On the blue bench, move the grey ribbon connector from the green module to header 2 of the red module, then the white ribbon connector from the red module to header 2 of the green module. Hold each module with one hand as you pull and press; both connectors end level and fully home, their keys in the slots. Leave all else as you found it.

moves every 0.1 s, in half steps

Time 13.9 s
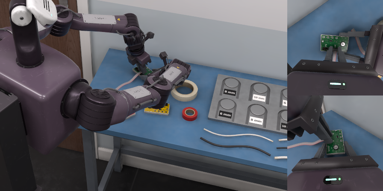C544 R515848648446554564577500564059e519775540 L510844648520597517564500423016e431752609

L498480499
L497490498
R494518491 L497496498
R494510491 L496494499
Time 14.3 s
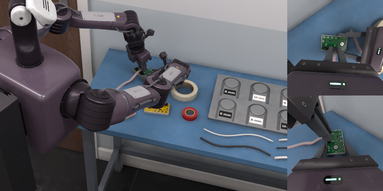C544 R515848648446554564577500564059e519775540 L510840648520597517564500423016e430750610

R494506491 L496494499
R494502491
R496500492 L495496496
R496500492
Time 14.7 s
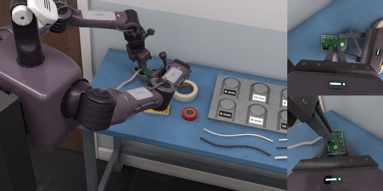C544 R515848648446555564577500564059e521776538 L511839648520597516564500423016e430750610

hold
hold
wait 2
L495498496
L494498495
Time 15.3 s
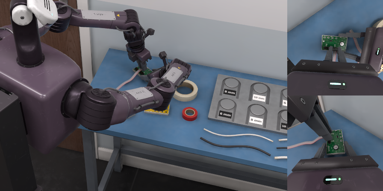C544 R515848647447555564577500564059e521775538 L510839648520597516564500423016e430749611

L494498495
hold
hold
R496502492498500499521
hold
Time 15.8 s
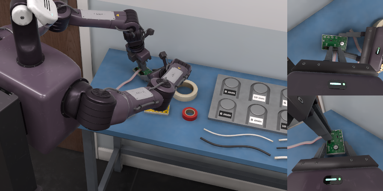C544 R515848647447555564577500564059e521776538 L510839648520597516564500423016e429749611

hold
hold
hold
hold
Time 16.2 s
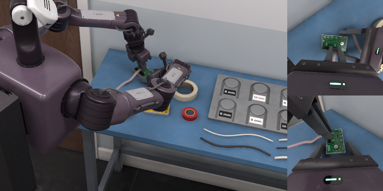C544 R516848647447555564577500564080e522776538 L510839648520597516564500423016e429749611

R495496496 L497498498
R498494493 L497494498
R501490488 L497488498
R507482480 L495476496
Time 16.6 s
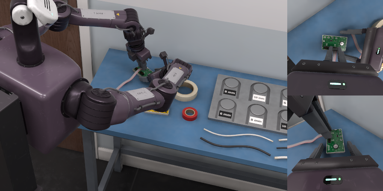C544 R516847646447556564577500564080e523775537 L510838648520597516564500423016e429749611

R512472474 L495464496
R519460467 L495448496
R524450461498500499500 L494432498497498500500
R517446460498504499500 L492430494496488499500
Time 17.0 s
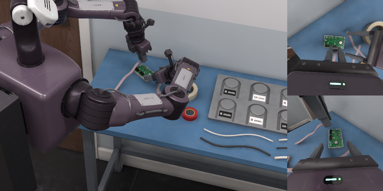C544 R522838639448557564577500563080e532774527 L510825648520597516565499424016e427743613

R505448464498508499500 L489434492493476500500
R487462468496512499500 L482448491487460498500
R471476476494518498500e512522454 L477462491482444497500e506486495
R456486482495524496500 L473478490481432499500e508488493
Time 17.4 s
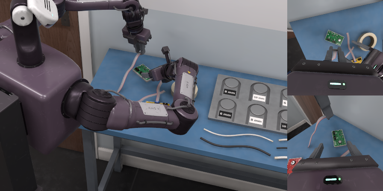C544 R518831633457560568584501554080e538776513 L507815646517598512587491452016e426737613

R447492484495526496500 L472484487480424500500e506482492
R446494482496526499500 L471486486478420499500e509478492
R446496482496528499500 L472486484480420500500e503474492
R446496482497528498500 L471488486483420503500e503476492
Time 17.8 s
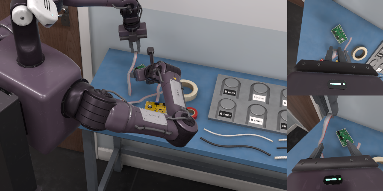C544 R507830629472563573594501534080e538781505 L502812643511599505599488512016e425732613

R445496484497528498500 L471488486484418505500e507484490
R445496484498528499500 L471486486484418505500e507482490
R445494484498528499500 L472486484485418507500e507482490
R445496484500528497500 L471486486487418508500e506486492
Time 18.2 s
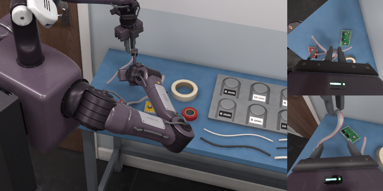C544 R495829626489564576599500513080e536786503 L496810640505600499573497569016e424726612

R446496482500528497500 L471488486487420510500e504488491
R446496482501528498500 L471488486487420510500e507486490
R447494484501528498500 L472486484489418512500e507486490
R446494482503528500500 L472486484492418514500e507488490
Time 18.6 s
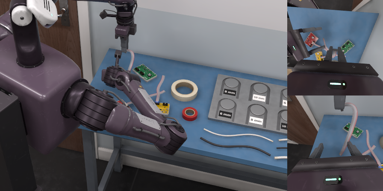C544 R483828622507563577600500492080e531792505 L490807638499600492519508598016e423722611

R446494482504528498500 L472486484493420517500e508490489
R447494481504528498500 L471486486494420518500e508490489
R447496481504528498500 L472486487494418518500e508488489
R449496482504528498500 L472486484496420519500e508488489
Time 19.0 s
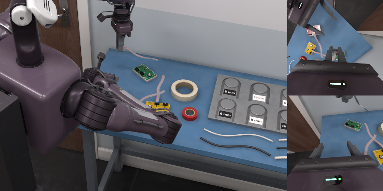C544 R472828618524561576596499471080e527791515 L485804635493599485457511590016e423719610

R449494482506528499500 L472486484497422520500e510488487
R451494482506524499500 L473488485497428520500e511492488
R457494484507520498500 L477490488499438519500e510496490
R470496487504516498500 L484490491500454513500
